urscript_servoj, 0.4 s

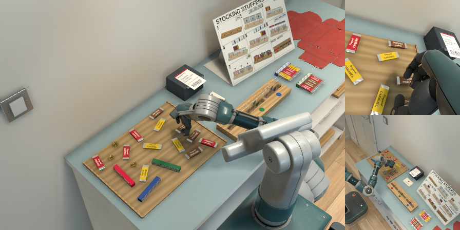R joints 28 52 -25 114 33 -84 63, 552 -265 89, 9 16 -98, 90 -44 1, 18, tips 16 23 107, 17 68 107, 6 43 74, -10 40 66, -22 39 59. Torso joints 718. Base. Camera -89 419 1149, 48 -49 -73, -72 -69 -2
servoj([0.4935, 0.9029, -0.4395, 1.9933, 0.5746, -1.4577, 1.0913])
rq_move(206)
set_thumb([0.016, 0.023, 0.107])
set_index([0.017, 0.068, 0.107])
set_middle([0.006, 0.043, 0.074])
set_ring([-0.010, 0.040, 0.066])
set_little([-0.022, 0.039, 0.059])
set_torso([0.718])
set_base([0.000, 0.000, 0.0000])

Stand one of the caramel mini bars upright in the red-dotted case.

servoj([0.5390, 0.6403, -0.5359, 1.9249, 0.2515, -1.6093, 1.4389])
rq_move(210)
set_thumb([0.017, 0.024, 0.106])
set_index([0.017, 0.069, 0.107])
set_little([-0.021, 0.039, 0.059])
set_base([0.000, 0.000, -0.0001])
